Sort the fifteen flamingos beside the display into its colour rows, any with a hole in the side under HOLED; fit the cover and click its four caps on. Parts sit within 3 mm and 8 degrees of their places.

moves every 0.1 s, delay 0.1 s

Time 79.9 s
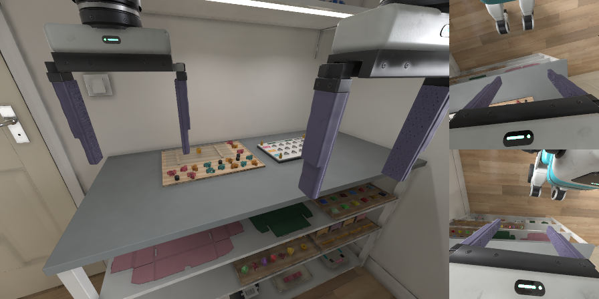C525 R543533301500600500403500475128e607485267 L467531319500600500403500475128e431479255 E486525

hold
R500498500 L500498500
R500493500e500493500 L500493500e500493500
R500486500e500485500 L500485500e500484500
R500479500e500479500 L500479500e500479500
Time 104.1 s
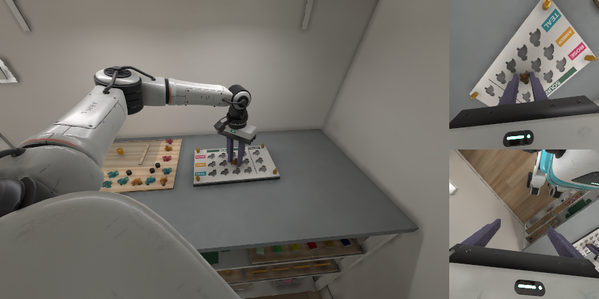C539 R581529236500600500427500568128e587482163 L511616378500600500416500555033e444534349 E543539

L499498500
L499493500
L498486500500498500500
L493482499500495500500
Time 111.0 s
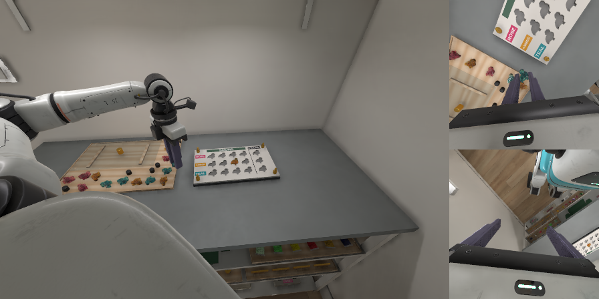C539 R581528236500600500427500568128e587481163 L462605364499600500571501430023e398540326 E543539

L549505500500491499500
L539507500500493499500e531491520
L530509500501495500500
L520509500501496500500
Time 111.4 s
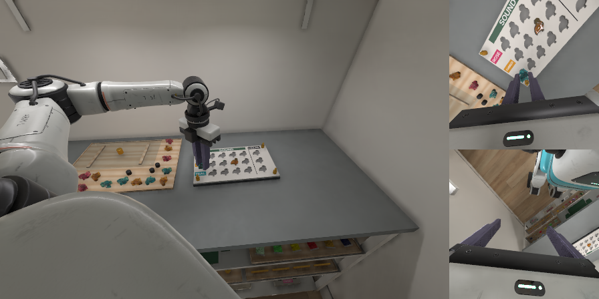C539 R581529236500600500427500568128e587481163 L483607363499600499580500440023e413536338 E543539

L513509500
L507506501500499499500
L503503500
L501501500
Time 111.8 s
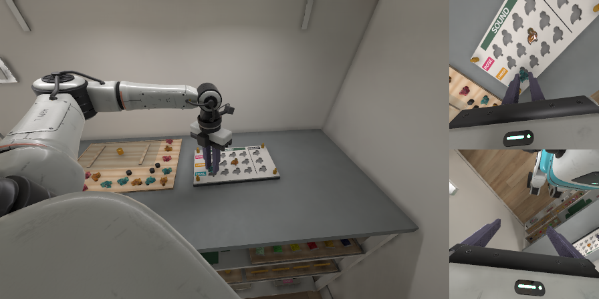C539 R581529236500600500427500568128e587482163 L490611364499600500582501443023e419535341 E543539

hold
hold
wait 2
L499503500
L499507500
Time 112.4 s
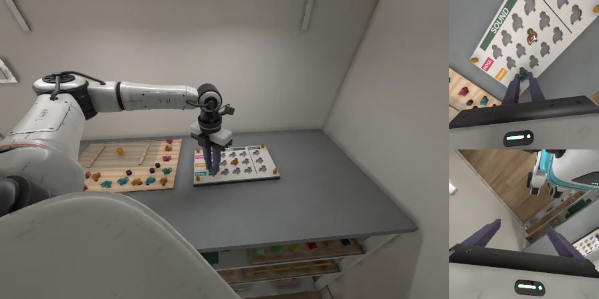C539 R581529236500600500427500568128e587482163 L490611364500600500582500443023e419535341 E543539

L499508500
L499507500
L500507500
L500506500
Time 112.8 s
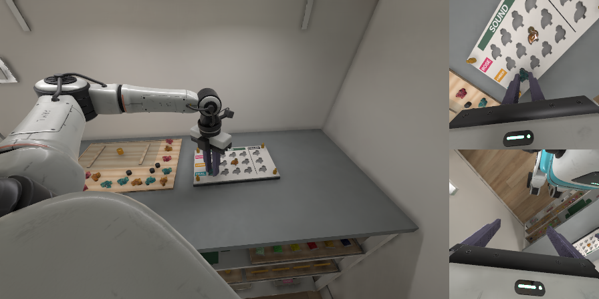C539 R581529236500600500427500568128e587482163 L490614364500600500582500443023e419536341 E543539

L500504500
L500503500
hold
hold
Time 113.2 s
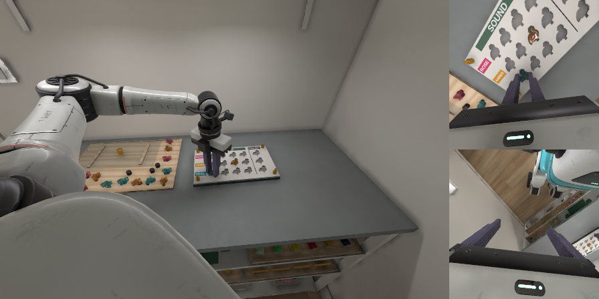C539 R581529236500600500427500568128e587482163 L490616364500600500582500443023e419537342 E543539

L500500500500500500510
L500500500500500500506
hold
hold
L500499500
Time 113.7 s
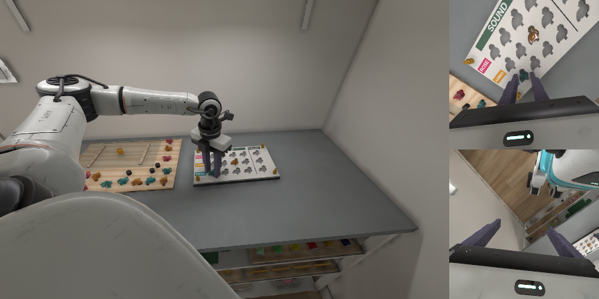C539 R581529236500600500427500568128e587482163 L490616364500600500582500443033e419537342 E543539

L500494500
L499489500
L495485499500501500500
L489483499500502500504
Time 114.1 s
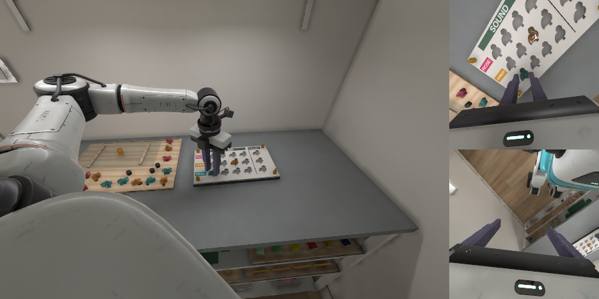C539 R581529236500600500427500568128e587482163 L490613364500600500582500443029e419536341 E543539

L479484498500503500500
L469486497500504500500
L457490496500505500500
L449493495500506500500
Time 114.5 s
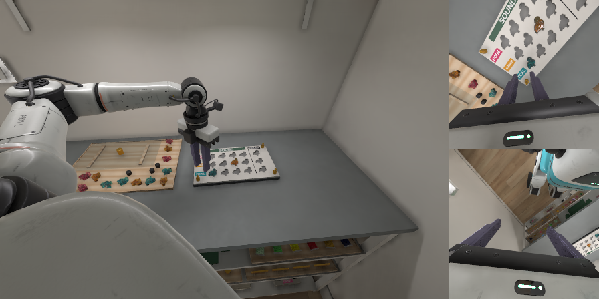C539 R581529236500600500427500568128e587482163 L479606363500600501579500439033e411536336 E543539

L443497494499506500500
L440500494499507500500e464516459
L440500494500507501500
L440500494500507501500
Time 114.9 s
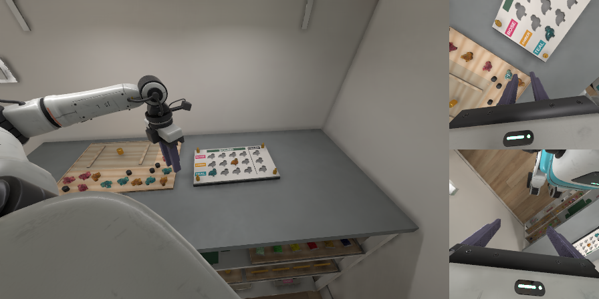C539 R581529236500600500427500568128e587481163 L454605360501600500572499431033e393542320 E543539

L439500494499507501500
L440501494500507501500e482513459
L445504495500507501500e486511463
L451508495500506500500e490506468
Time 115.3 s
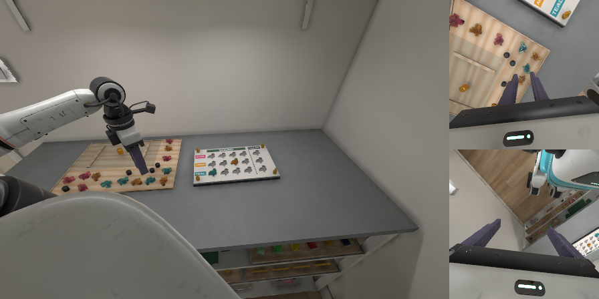C539 R581529236500600500427500568128e587481163 L427605357501600500565500424033e382548301 E543539

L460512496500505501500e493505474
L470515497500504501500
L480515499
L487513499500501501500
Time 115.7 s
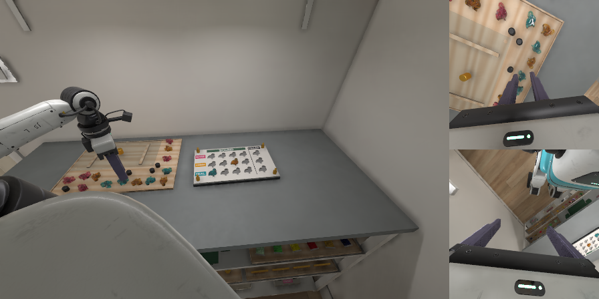C539 R581529236500600500427500568128e587481163 L411611356500600500559500420033e379551289 E543539

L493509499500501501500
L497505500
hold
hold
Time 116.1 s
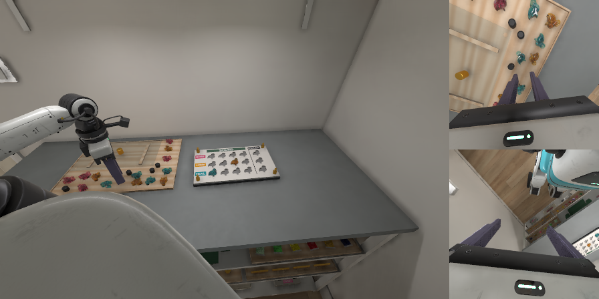C539 R581529236500600500427500568128e587481163 L409614356500600500559500419033e378551287 E543539

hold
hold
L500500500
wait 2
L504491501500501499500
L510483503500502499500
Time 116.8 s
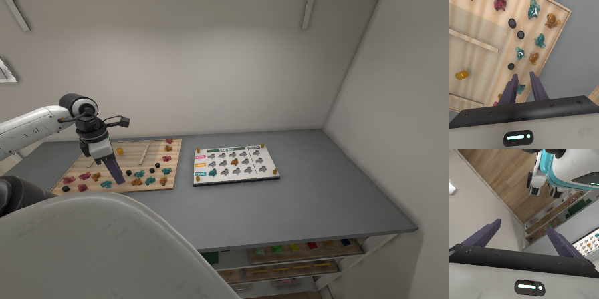C539 R581529236500600500427500568128e587481163 L409614356500600500559500419033e378551287 E543539

L519482507500504500500e504499517
L528485510500506500500
L538489514500508500500
L544493516500510500500
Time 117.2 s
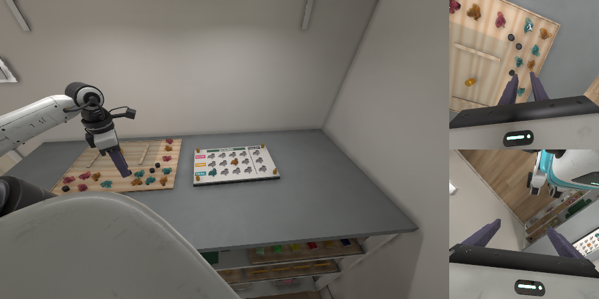C539 R581529236500600500427500568128e587481163 L417607358500600500554500416033e380550293 E543539

L546500516500510500500
L543506515500509500500e515493533
L535512512500507499500e515495528
L526515509500506499500e512495520
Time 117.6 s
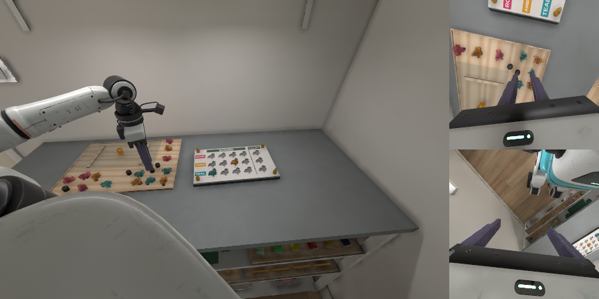C539 R581529236500600500427500568128e587481163 L436607365500600500541500409033e386545309 E543539

L517515506500504500500e508496513
L511513505501502500500e505497508
L506510502
L503505501500501499500
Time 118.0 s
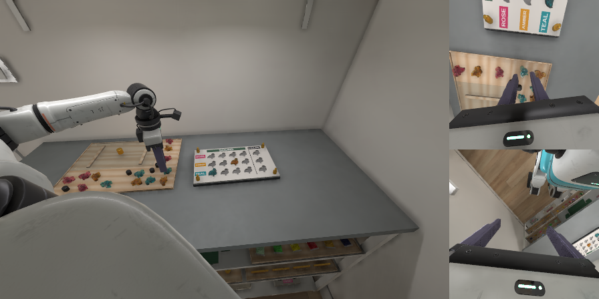C539 R581528236500600500427500568128e587481163 L444613368500600500535500406033e390543317 E543539

hold
hold
hold
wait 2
L500503500
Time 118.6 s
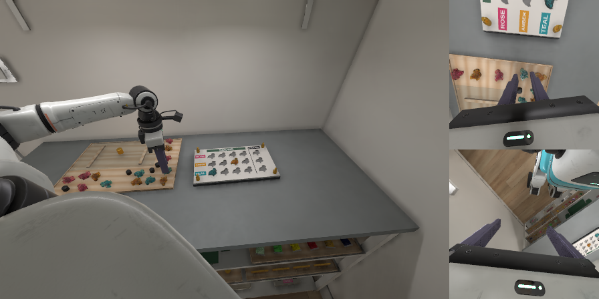C539 R581528236500600500427500568128e587481163 L445614369500600500534500406033e390543317 E543539

L499506499501499501500
L499507499
L500507500500500500500
L500506500
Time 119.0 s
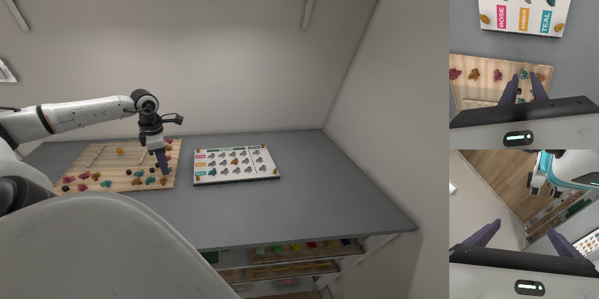C539 R581528236500600500427500568128e587481163 L445616368500600501535501406033e390543317 E543539

L500504500
hold
hold
L500500500500500500467
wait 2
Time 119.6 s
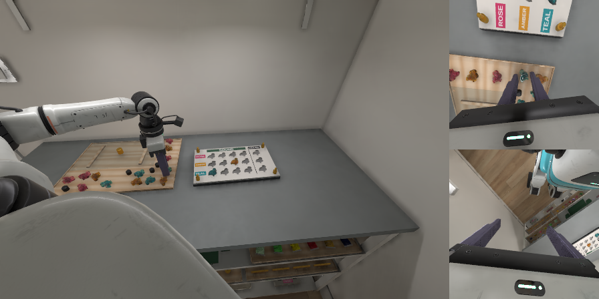C539 R581528236500600500427500568128e587481163 L445618368500600500535500406033e390543317 E543539

hold
hold
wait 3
L500497500
L500493500
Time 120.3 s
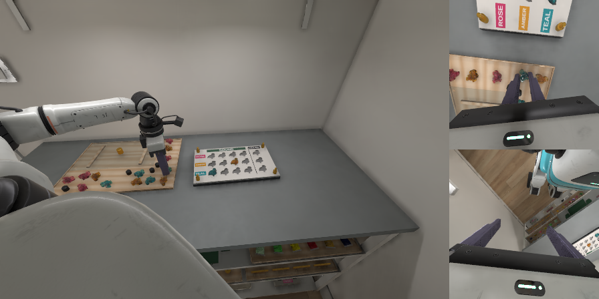C539 R581528236500600500427500568128e587481163 L445618368500600500535500406023e390543317 E543539

L500488500
L501484500
L505482500500499500500
L511483500500497500500
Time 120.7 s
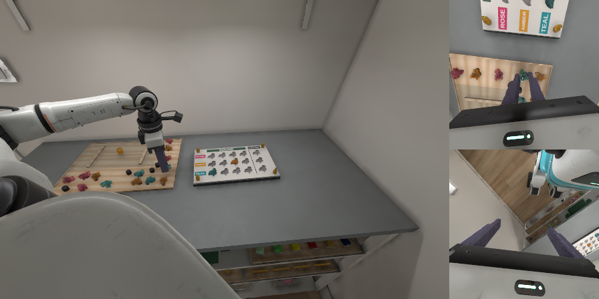C539 R581528236500600500427500568128e587481163 L445613368500600501535501406023e390543317 E543539

L521485500500495500500
L530488500500494500500
L541491500500492500500
L549494499499490500500
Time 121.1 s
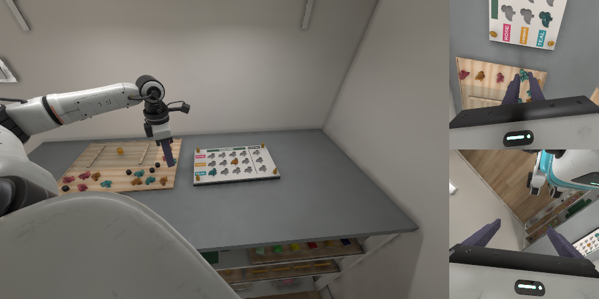C539 R581528236500600500427500568128e587481163 L454606368500600501541501409023e394541322 E543539

L555497499500488500500
L558499500500487500500e540487531
L559500500500487499500e545484529
L559500499501487499500e545488525
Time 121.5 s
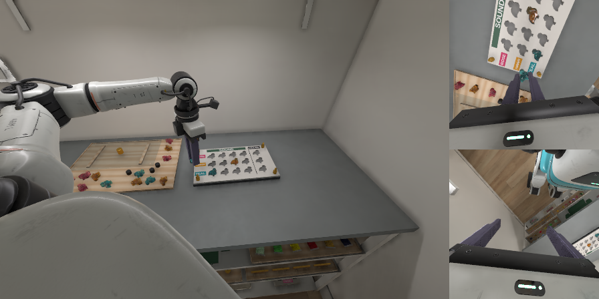C539 R581529236500600500427500568128e587481163 L477605368499600500556501417023e410537336 E543539

L558500499501488499500e549491522
L558501499500488499500
L554502500500488499500
L548505500501489500500
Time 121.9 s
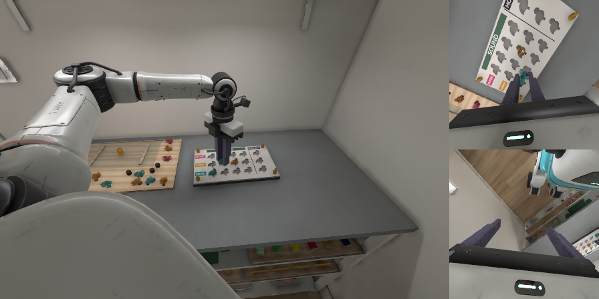C539 R581529236500600500427500568128e587481163 L503605368499600500571500429023e431532346 E543539

L538508499501492500500
L528510499500494499500
L519509500500496499500
L512508500500498499500
